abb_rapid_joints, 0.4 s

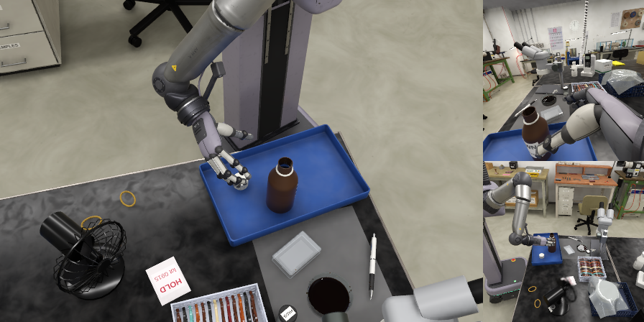R joints 130 21 -62 124 -68 92 90, 358 -389 161, 53 63 -56, 78 -62 4, 81, tips 13 -11 103, 17 86 105, 4 90 105, -11 90 102. Torso joints 693. Camera 781 -684 880, -48 32 -82, 55 84 1
MoveAbsJ [130.4,21.4,-61.9,124.4,-67.6,91.9,90.1], vmax, fine, tool0;
g_MoveTo 80.6;
Set_thumb [12.6,-10.8,103.1];
Set_index [17.5,85.5,105.4];
Set_middle [3.6,89.6,105.3];
Set_ring [-10.8,89.7,102.4];
Set_torso [692.7];

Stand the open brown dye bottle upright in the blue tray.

MoveAbsJ [131.3,20.9,-63.8,124.4,-68.9,92.5,91.4], vmax, fine, tool0;
Set_thumb [12.4,-10.7,103.2];
Set_index [17.6,89.1,103.9];
Set_middle [3.7,89.7,105.3];
